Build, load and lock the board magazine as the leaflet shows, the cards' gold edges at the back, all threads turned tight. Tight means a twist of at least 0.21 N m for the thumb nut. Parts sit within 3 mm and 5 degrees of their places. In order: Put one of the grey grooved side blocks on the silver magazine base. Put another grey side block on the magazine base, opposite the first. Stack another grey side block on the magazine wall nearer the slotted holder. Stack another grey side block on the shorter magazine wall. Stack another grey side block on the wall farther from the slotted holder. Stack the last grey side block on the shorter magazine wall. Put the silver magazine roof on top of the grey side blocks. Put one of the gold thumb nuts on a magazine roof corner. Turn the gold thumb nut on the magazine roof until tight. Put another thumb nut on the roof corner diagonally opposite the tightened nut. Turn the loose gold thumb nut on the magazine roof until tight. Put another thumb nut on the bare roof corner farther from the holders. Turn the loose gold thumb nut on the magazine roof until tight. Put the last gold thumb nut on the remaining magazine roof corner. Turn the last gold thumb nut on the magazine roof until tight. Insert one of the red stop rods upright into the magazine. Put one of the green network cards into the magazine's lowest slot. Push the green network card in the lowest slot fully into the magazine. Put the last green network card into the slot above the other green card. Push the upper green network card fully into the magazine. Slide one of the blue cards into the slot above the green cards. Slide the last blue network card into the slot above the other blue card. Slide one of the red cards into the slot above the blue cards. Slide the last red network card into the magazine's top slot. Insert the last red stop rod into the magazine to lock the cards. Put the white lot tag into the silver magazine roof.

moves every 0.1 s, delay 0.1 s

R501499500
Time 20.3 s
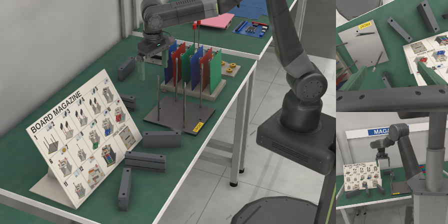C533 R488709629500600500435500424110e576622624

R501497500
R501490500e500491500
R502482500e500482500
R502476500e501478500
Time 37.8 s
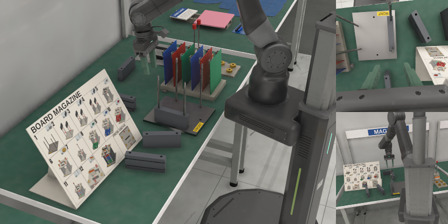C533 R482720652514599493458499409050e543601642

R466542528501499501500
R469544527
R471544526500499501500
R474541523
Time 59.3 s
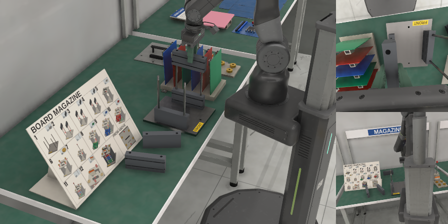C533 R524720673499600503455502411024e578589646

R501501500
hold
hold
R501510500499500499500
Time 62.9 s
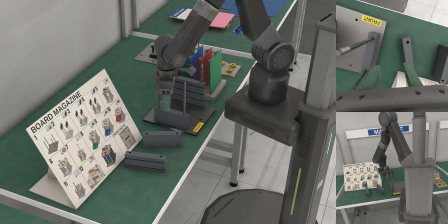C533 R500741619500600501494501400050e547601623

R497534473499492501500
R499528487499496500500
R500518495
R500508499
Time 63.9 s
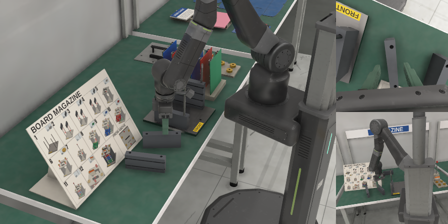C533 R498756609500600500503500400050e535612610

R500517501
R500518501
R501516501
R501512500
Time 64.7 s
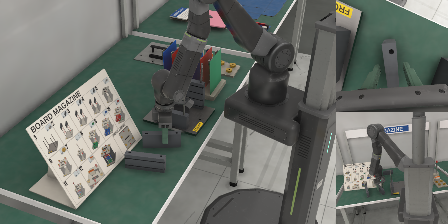C533 R498766609500600500503500400050e528620606

R501499500500500500460
R501499500500500500460
hold
R500500501500500500469
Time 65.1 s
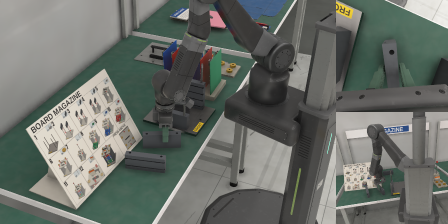C533 R498766609500600500503500400024e528620606

hold
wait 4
R501489501
R501476502500503500500
R502461505500511501500
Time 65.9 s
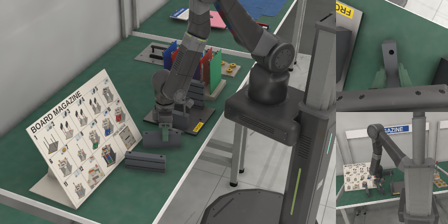C533 R498765609500600500503500400024e529618607

R502450510500518500500
R503443518500519500500
R505440525500518500500
R506440530500515500500
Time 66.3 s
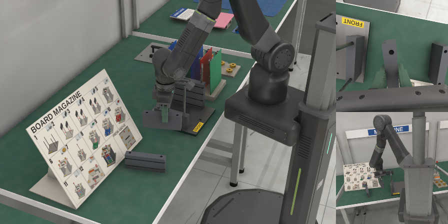C533 R499744613500600500481500402024e544604618

R507443532500512500500
R506449530500510500500
R506456527500508500500
R505469521501506500500
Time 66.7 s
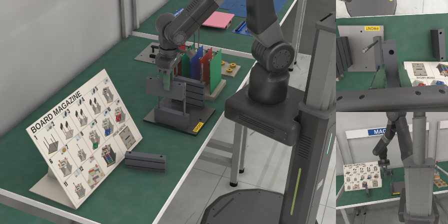C533 R502719626499600499461499408024e564593632

R504481515501504500500
R502491508
hold
hold
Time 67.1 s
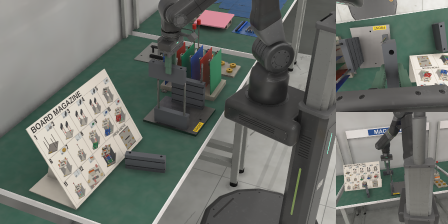C533 R503710633500600500455500411024e573590637

hold
hold
R505501507
R510502513
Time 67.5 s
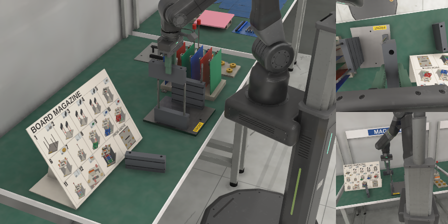C533 R503710633500600500455500410024e573590637

R511503513500501499500
R509505511
R504506506
R502507502
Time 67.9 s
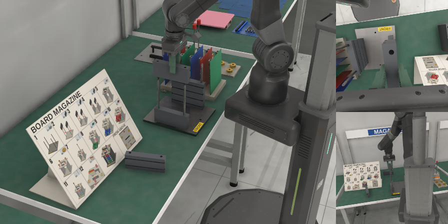C533 R507712639501600500455500411024e574590638

hold
hold
R500499501
hold
hold
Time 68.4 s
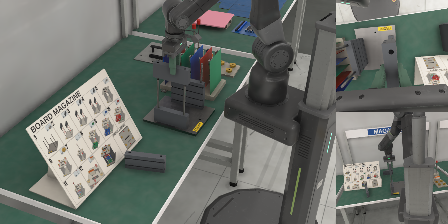C533 R507714639501600500455501411024e573590638

R501499500
R501500500499500500500
R500502502497500499500
R499504504495500499500
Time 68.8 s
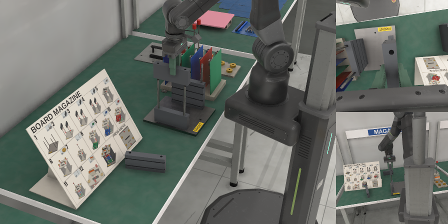C533 R507714639501600499455500411024e572590638

R500505503496500499500
R500506502
R500507501
R500508501
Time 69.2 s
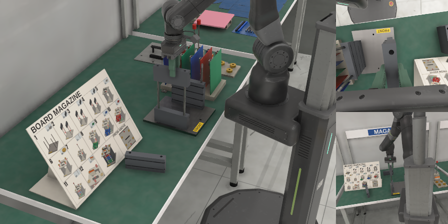C533 R507717639503600494455496411024e569591638

R501509500502500501500
R501509499504500502500
R501505499
R501501500
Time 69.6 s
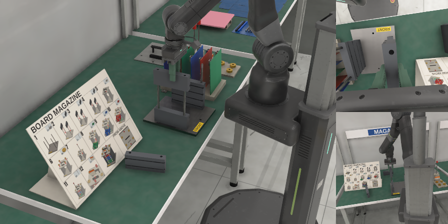C533 R507721639501600498455499411024e567592637

hold
hold
hold
R501509500501500500500
R501520500502500501500
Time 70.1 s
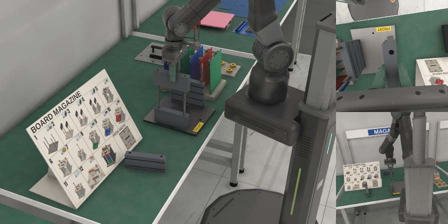C533 R507721639501600498455499411024e566592637

R501532500
R501539500
R501539501
R501533501
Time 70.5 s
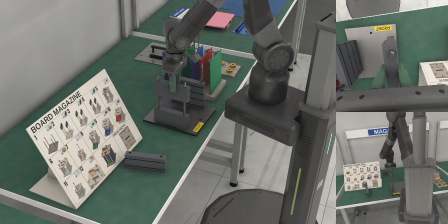C533 R507735639500600500455500411024e554596633

R501523501
R501514500
R501509500
R501507501500500500527
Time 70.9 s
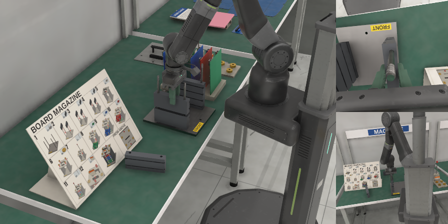C533 R507746639500600500455500411024e542602631

R501503501
R501500500
hold
hold
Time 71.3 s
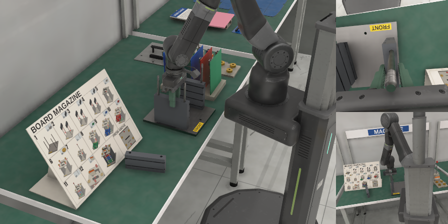C533 R507748639501600500455500411038e540604630

hold
hold
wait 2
R501489501
R501479501500499500500
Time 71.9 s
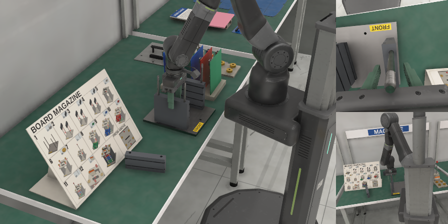C533 R507748639501600500455500411051e540604630

R500477499500496500500
R499479495500491500500
R497484488500480500500
R495489482500468500500
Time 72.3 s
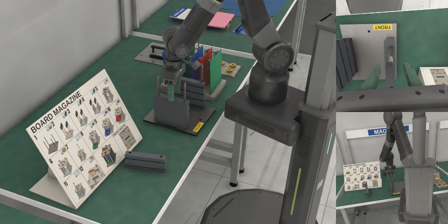C533 R507738637500600500465500406051e549598632

R492492475500456500500
R491493470500448500500
R490497467500445500500
R488501467499444500500
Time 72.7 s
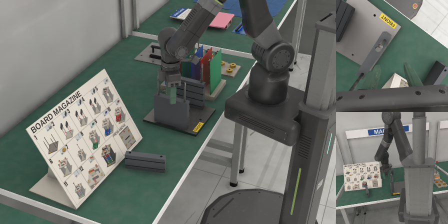C533 R503735625500600500534500406051e552598627

R486505466499444500500
R485509466499444500500
R483512465500443500500
R482514465500443501500
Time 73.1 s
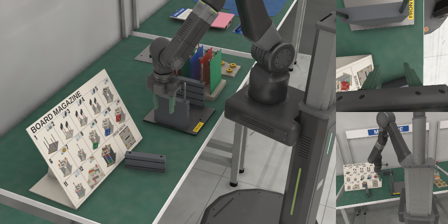C533 R496738610501600500593499465051e548602619

R482516465499444501500
R481518465499444500500
R480519464499443500500
R480519464499444500500
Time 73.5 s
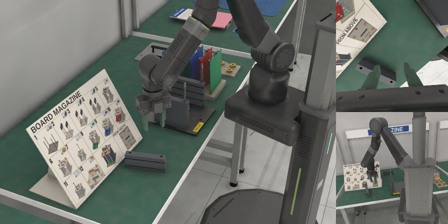C533 R487746593500600500587499549051e540610608

R482518468499450501500
R485517473500456501500
R490513480500467501500
R493509487499479500500
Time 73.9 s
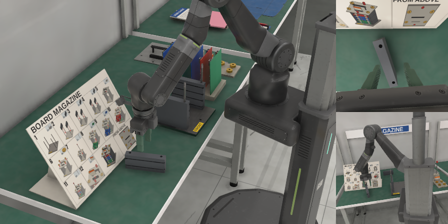C533 R480754580500600501533499594051e533620598

R497504494499489500500
R500501499
hold
hold
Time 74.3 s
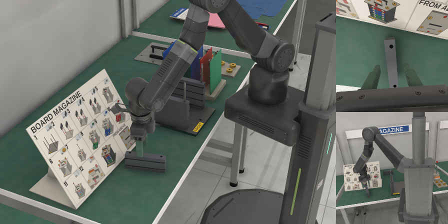C533 R479756577500600500519500598051e531623596

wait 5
R500505501
R500511501
R500516501
R500518501
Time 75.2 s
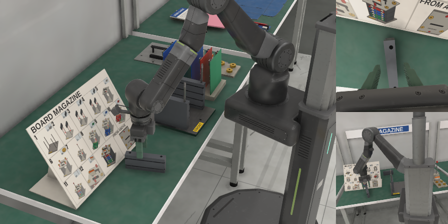C533 R478758577500600500519500598051e530624595

R500516500
R501513500
hold
R501501501
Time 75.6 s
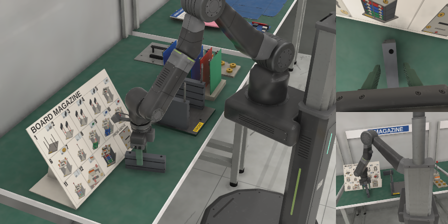C533 R478766577500600500519500598051e527629593

hold
R501500501500500500460
R501500501500500500460
R500499501500500500460
hold
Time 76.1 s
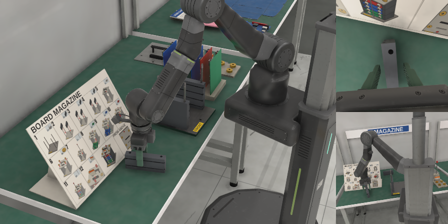C533 R478766577500600500519500598042e526629593

R501499500500500500469
hold
hold
hold
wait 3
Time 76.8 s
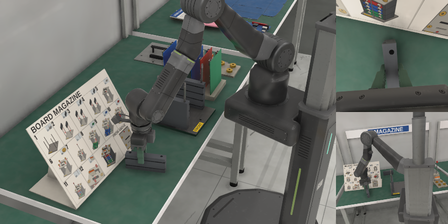C533 R478766577500600500519500598024e526629593

R500492501
R501484502500503500500
R503478506500513500500
R505475510500524500500
R508470515500535500500
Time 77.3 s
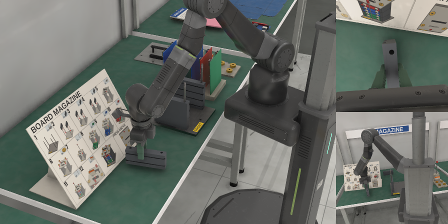C533 R479760578500600500528500596024e529625595

R509466519500544500500
R510463522500549500500
R511463522500552500500
R511464522500552500500
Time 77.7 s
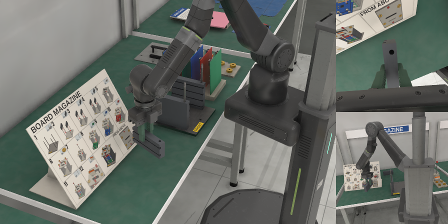C533 R482746586500600500580500561024e537614603

R512465524500552499500
R512467526500553499500
R513470528500553500500
R513472530500552500500
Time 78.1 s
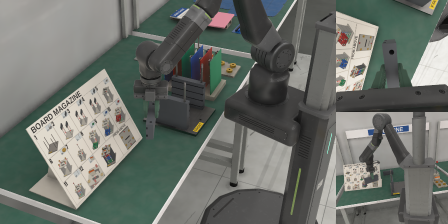C533 R487731596500600500599500484024e547603614

R514474531500552500500
R515476534500552499500
R516478536500552500500
R516480537500552500500
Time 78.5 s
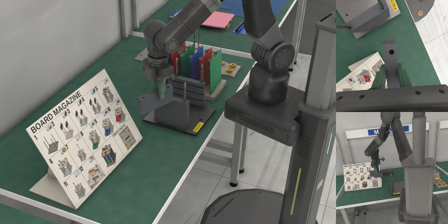C533 R493720610500600500557500418024e558596625

R516482537500551500500
R515485534500546500500
R513488529500539500500
R511492522500528499500
